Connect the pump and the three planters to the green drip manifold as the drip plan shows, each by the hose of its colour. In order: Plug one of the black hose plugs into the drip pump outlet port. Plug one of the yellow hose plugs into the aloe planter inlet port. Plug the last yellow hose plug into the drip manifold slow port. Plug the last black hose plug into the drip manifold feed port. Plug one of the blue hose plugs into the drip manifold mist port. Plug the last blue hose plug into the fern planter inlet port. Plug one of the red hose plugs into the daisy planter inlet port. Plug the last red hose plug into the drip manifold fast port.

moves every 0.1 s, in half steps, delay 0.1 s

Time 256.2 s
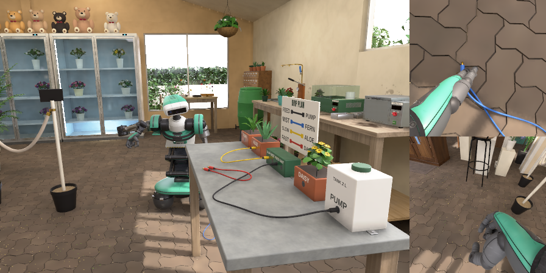C511 R349639822518589458402518497013t517527607i517567608m506543575r490540566l479539560e308615899 L514807861488564425452430448027t555396575i526356596m504352607r494350591l460377585e503678904

Lm492489486r485509511
Lm492489485r485510512
Lm492488484r484511512
Lm492488484r484511513
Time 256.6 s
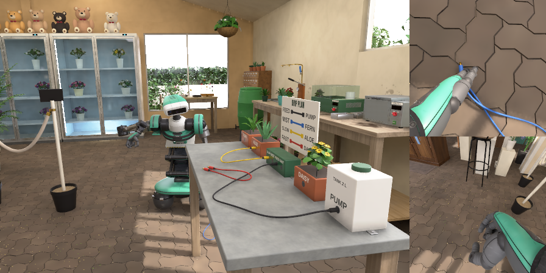C511 R349639822518589458402518497013t517527607i517567608m506543575r490540566l479539560e308615899 L515807861488565425451430448028t555396575i526356596m505349605r491351591l460377585e503678903

Lm491488484r484512513
Lr483513513
Lm498500500r481511510
Lm501504506r480510509
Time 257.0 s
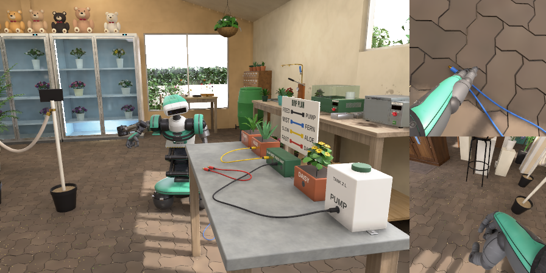C511 R349639822518589458402518497013t517527607i517567608m506543575r490540566l479539560e308615899 L516807863488566426450432447034t555396575i526356596m499338590r491356598l460377585e503678903

Lm503505508r479510508
Lm503505507r478509508
Lm503503504r477509507
Lm502503504r476509507
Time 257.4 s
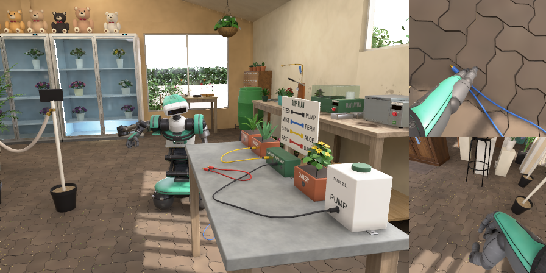C511 R349639822518589458402518497013t517527607i517567608m506543575r490540566l479539560e308615899 L516807863488566426450432447031t555396575i526356596m503344598r491356599l460377585e503678903

Lm501503503r474510507
Lr473510507
Lr472510506
Lm500500501r471510506
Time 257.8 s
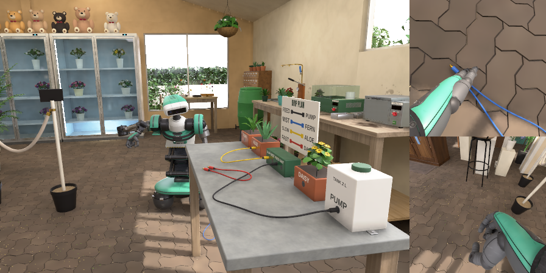C511 R349639822518589458402518497013t517527607i517567608m506543575r490540566l479539560e307615899 L515807862488566426450432447030t555396575i526356596m504347601r491356598l460377585e503678903

Lr470510506
Lr470510506
Lm499500500
Lm500501500
Lr470510506
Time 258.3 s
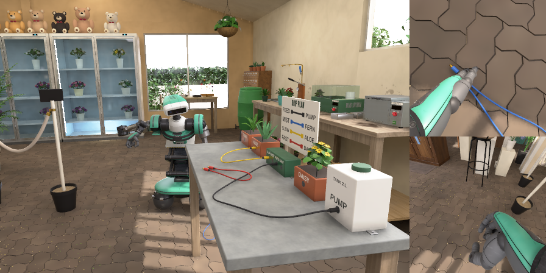C511 R349639822518589458402518497013t517527607i517567608m506543575r490540566l479539560e307615899 L515807862488566426450432447030t555396575i526356596m505347602r491355597l460377585e503678903

hold
Lm500499500
hold
L485488496492496508500r470510505
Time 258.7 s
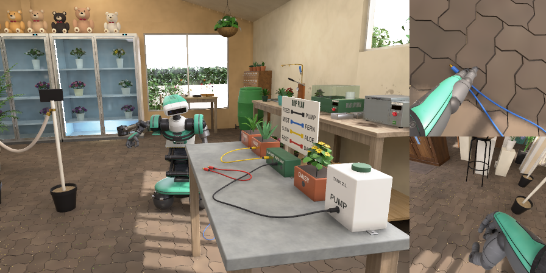C511 R349639822518589458402518497013t517527607i517567608m506543575r490540566l479539560e307615899 L515807862488566426450432447030t555396575i526356596m505346601r491355597l460377585e503678903

L495482498496498502500m499501501
L499476498496500502500r472509504
L497470497493498505500m500499499r480507502
L505468507m500500499r491505501
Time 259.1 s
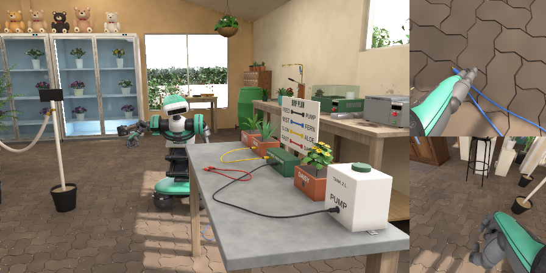C511 R349639822518589458402518497013t517527607i517567608m506543575r490540566l479539560e307616899 L515804863489568428448434446030t555396575i526356596m504346602r464363602l458378585e513676908

L510474528r508496498
L514486548r514494497l502499500
L520494561r513494497l502500500
L515500550r508496498l501500500
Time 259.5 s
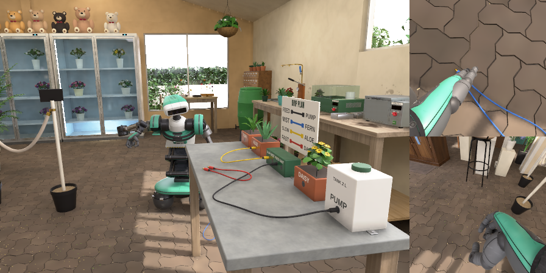C511 R349639822518589458402518497013t517527607i517567608m506543575r490540566l479539560e307615899 L518800871489566426449432447030t555396575i526356596m504347602r476358599l460377585e520672916

L508500525r506497498
hold
hold
Lr501500500
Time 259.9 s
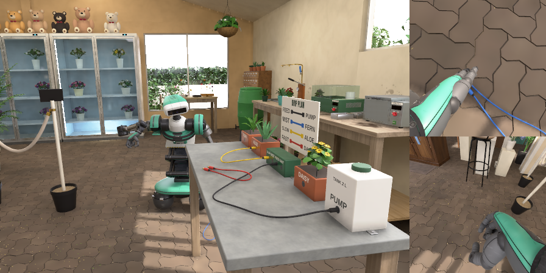C511 R350639822518589458402518497013t517527607i517567608m506543575r490540566l479539560e307615899 L519800874489566426450432447030t555396575i526356596m504347602r482355597l460377585e520672917

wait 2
Lt503501501i502500500m500499500
Lt507505503i504499498m501498499r499499499l499500500
Lt509509507i506498497m501498498r497498498l496500499
Lt508510508i506498497m501498497r496498497l493500498
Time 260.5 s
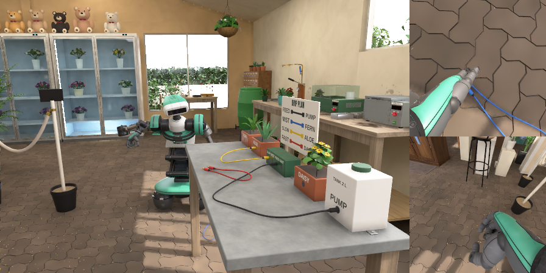C511 R350639822518589458402518497013t517527607i517567608m506543575r490540566l479539560e307615899 L519800874488566426450432447038t563403580i532355594m505345600r480353595l457377584e520672917

Lt505509508r496498497l492499497
Lt504507505
Lt502503502
Lt503503501
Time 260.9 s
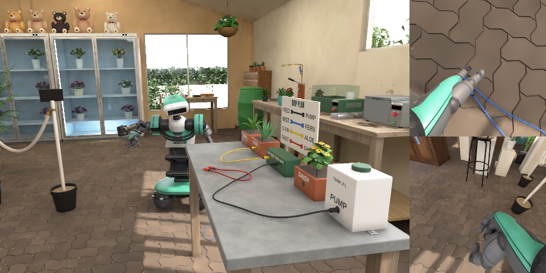C511 R350639822518589458402518497013t517527607i517567608m506543575r490540566l479539560e307615899 L519800874488566426450432447046t568410586i534354593m505346601r477353594l451376582e520672917

L500500500501498502500t501502501
L504502494497492503500
L506506484493486505500
L506508482492484506500
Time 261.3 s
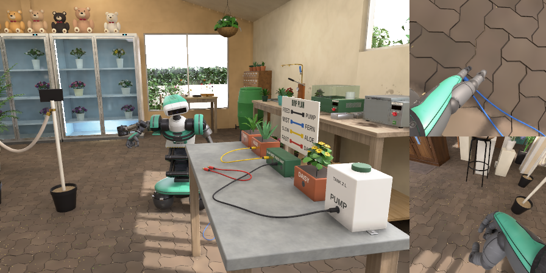C511 R350639822518589458402518497013t517527607i517567608m506543575r490540566l479539560e307615899 L520800872491564424454430446047t568412587i534354593m505346601r477352594l451376582e519673917

L506508482493484505500
L506518489
L502528495498496501500
L498526501
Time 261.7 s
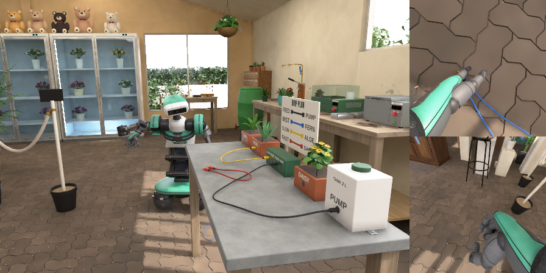C511 R350639822517589458402518497013t517527607i517567608m506543575r490540566l479539560e307615899 L521804870495561421459427446048t568412587i534354593m505346601r477352594l451376582e512676913

L497516503
hold
hold
hold
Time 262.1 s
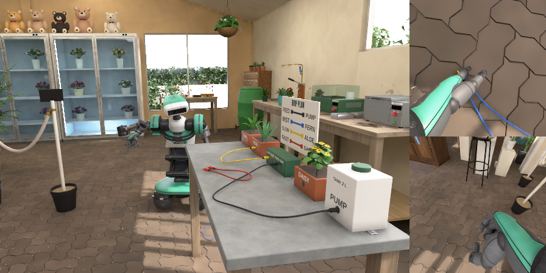C511 R350639822518589458402518497013t517527607i517567608m506543575r490540566l479539560e307615899 L521806870495561421460427445048t568412587i534354593m506346601r477352594l451376582e507677910

hold
hold
L500500500t499497498i498500501m500498497
Lt497492493i496501502m500499498r501499499l501500501
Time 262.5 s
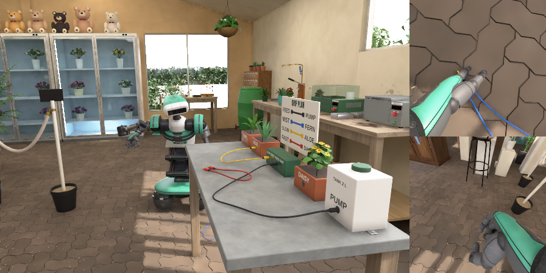C511 R350639822518589458402518497013t517527607i517567608m506543575r490540566l479539560e307615899 L521806870495561421460427445046t568411586i533354593m506346602r477352594l451376582e507677910

Lt493489492i494502503m499498497r503501502l503500501
Lt494490490i495502502m499498497r504502502l507501502
Lt491492494i496501502m499501500r504502503l508501503
Lt492495497m499500499
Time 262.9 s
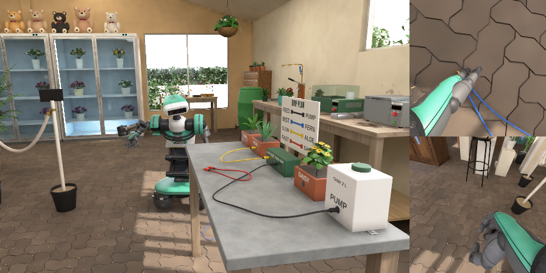C511 R350639822518589458402518497013t517527607i517567608m506543575r490540566l479539560e307615899 L521806870495561421460427445032t561399575i527356596m506348604r480354596l458377584e507677910

Lr503501501
Lt498499500i500499499m498497495r503503502
Lm498496495r503502501
Lm497496494r503500500
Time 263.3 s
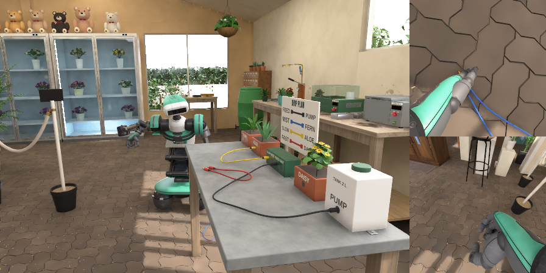C511 R350639822518589458402518497013t517527607i517567608m506543575r490540566l479539560e307615899 L521806870495561421460427445029t556396575i527355596m506349606r481356598l460377585e507677910

Lm497496493
Lm497496493r503500500
L501490502500498500500m496497493r504501501
L503470501501496502500m496497493r504501502e549482553
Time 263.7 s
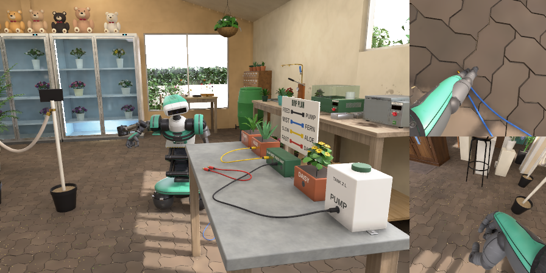C511 R349639822518589458402518497013t517527607i517567608m506543575r490540566l479539560e307615899 L521806870496561421460427445031t556396575i527355595m506347603r481355597l460377585e508677911

L503454503501494502500m496499496
L497458508501488502500m496499497
L482478519500478504500m496499498r504500500
L479502518500476504500
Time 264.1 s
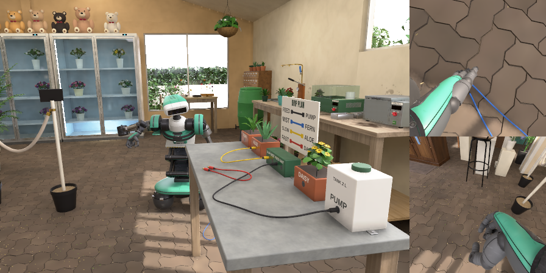C511 R350639822518589458402518497013t517527607i517567608m506543575r490540566l479539560e307615899 L520798872502562422467427441031t556396575i527355595m505346598r482356599l460377585e518672921

L489522509499484503500
L498532501m495500501
L500534500r504499499
L500526500m495501502
